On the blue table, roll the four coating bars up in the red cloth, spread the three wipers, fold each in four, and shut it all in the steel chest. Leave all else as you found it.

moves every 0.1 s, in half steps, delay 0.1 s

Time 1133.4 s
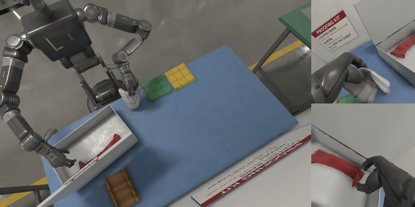C567 R370748276511599509565500424048t515516624i523578625m506578625r490540566l479539559e291703344 L450742368498596472447523582000t515458623i525446625m506445624r490457556l478458551e470722472

L502456476510496506500
hold
hold
hold
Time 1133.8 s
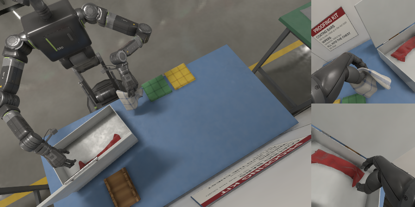C567 R370749276511599509565500424048t515516624i523578625m506578625r490540566l479539559e291703344 L450736365496597476445518582000t515458623i525446625m506445624r490457556l478458551e470720466

L500498503
hold
hold
hold
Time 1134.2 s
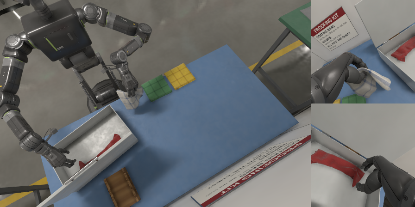C567 R370749276511599509565500424048t515516624i523578625m506578625r490540566l479539559e291703344 L451736365496597476445518582000t515458623i525446625m506445624r490457556l478458551e470720466

hold
hold
hold
hold
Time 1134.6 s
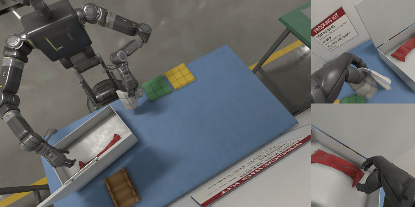C567 R370749276511599509565500424048t515516624i523578625m506578625r490540566l479539559e291703344 L451736365496597476445518582000t515458623i525446625m506445624r490457556l478458551e470720466

hold
hold
hold
hold
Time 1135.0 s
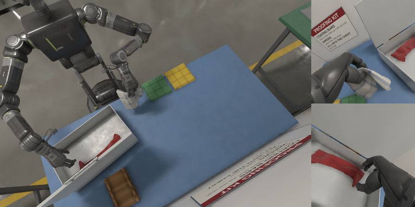C567 R370749276511599509565500424048t515516624i523578625m506578625r490540566l479539559e291703344 L451736365496597476445518582000t515458623i525446625m506445624r490457556l478458551e470720466

hold
hold
hold
hold
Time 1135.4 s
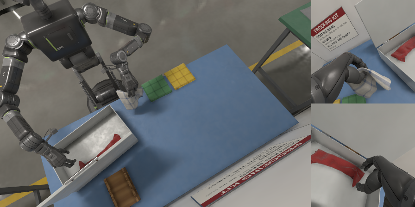C567 R370749276511599509565500424048t515516624i523578625m506578625r490540566l479539559e291703344 L451736365496597476445518582000t515458623i525446625m506445624r490457556l478458551e470720466

L497494500502500501500
L491474487505498504500
L479454472508496507500
L475442462508496507500
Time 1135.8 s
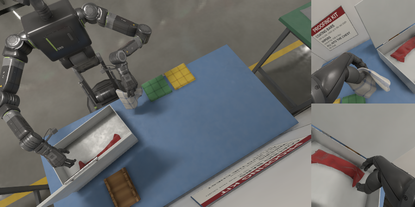C567 R370748276511599509565500424048t515516624i523578625m506578625r490540566l479539559e291703344 L449732362494597479443514581000t515458623i525446625m506445624r490457556l478458551e469718459

L472444462509496505500
L470448464509494505500
L469454465509494505500
L465462464506496505500
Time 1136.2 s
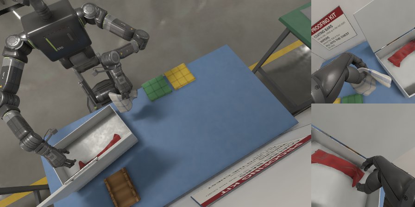C567 R370749276511599509565500424048t515516624i523578625m506578625r490540566l479539559e291703344 L443722354490598485440507580000t515458623i525446625m506445624r490457556l478458551e465713444

L459470465505496504500
L455478464503496503500
L453482462502496501500
L450486463502496501500e466480447
